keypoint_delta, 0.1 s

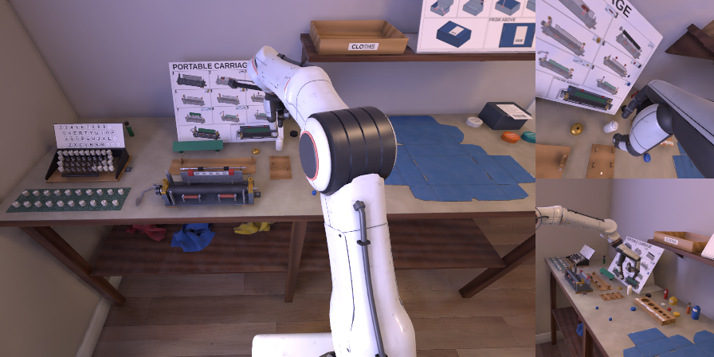R 37 520 780, 6 100 -3, 32 1 95, 24, tips 21 34 177, 22 98 178, 8 62 105, -14 57 94, -30 55 84. Base. Camera 628, 0 71 71, 100 0 0

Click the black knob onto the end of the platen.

R543501529500500497507499504t500500500i499500500m500500500r500500500l500500500 B500500500
